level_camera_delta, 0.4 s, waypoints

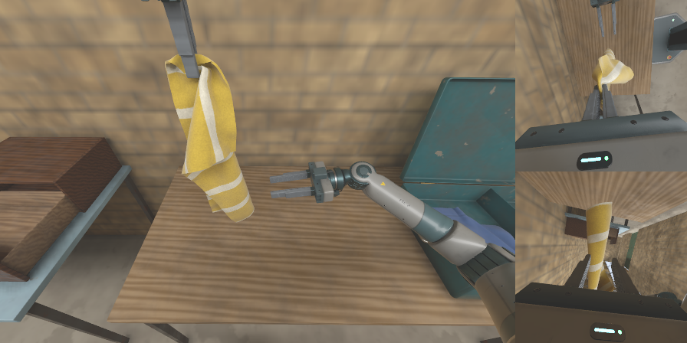R 52 451 427, -98 19 1, 0 5 -100, 50. L -128 108 422, 0 98 21, 0 21 -98, 7. Base. Head 0 42. Camera 725, 0 67 74, 100 0 0

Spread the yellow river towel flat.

R502560500495500502500 L499500500499500499499 B500501500 E500501
